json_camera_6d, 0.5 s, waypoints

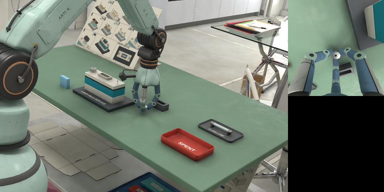R 0 35 1484, -10 91 40, 17 -38 91, 19, tips 0 -17 146, 15 8 146, -15 8 146. Base. Camera 629, 10 -91 -40
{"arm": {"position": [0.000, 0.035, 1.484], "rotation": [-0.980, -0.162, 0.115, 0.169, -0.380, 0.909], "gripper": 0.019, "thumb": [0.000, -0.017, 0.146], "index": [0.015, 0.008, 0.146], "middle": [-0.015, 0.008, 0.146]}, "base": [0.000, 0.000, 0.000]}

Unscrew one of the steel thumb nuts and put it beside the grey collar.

{"arm": {"position": [0.000, 0.045, 1.489], "rotation": [-0.976, -0.171, 0.137, 0.193, -0.375, 0.907], "gripper": 0.026, "thumb": [0.000, -0.022, 0.146], "index": [0.020, 0.011, 0.147], "middle": [-0.019, 0.011, 0.147]}, "base": [0.000, 0.000, 0.000]}
